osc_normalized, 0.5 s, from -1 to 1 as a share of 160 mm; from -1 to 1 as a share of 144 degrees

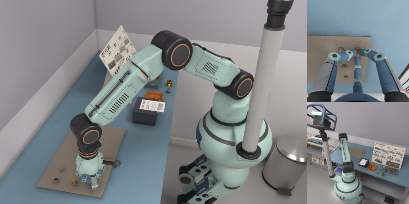R 450 393 39, 0 0 -100, 50 87 0, 8, tips 0 -13 146, 10 6 146, -11 6 146. Base. Camera 209 908 807, 7 -80 -60, -99 -13 6

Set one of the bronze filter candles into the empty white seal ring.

[0.047, -0.161, 0.206, 0.000, 0.000, 0.000, 1.00, 0.000, 0.000, 0.000, 0.000, 0.000, 0.000, 0.000, 0.000, 0.000, 0.000, 0.000, 0.000]
